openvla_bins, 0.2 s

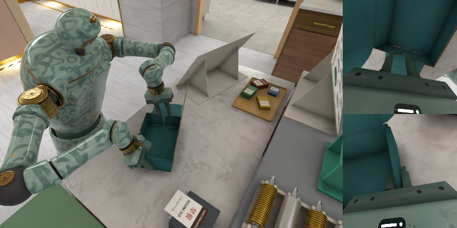R -76 198 758, 51 67 55, -17 70 -70, 12. L -30 -2 881, 23 77 59, -95 7 29, 32. Base. Camera 702, 0 -70 -71

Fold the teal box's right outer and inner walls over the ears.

128 128 128 128 128 128 27 128 128 128 128 128 128 76 128 128 128
